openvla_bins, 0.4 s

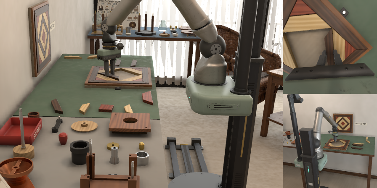R -152 -100 1879, 0 95 30, -70 21 -68, 24. Base. Camera 569, 3 -94 -33

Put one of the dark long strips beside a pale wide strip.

128 131 128 133 127 131 91 128 128 128
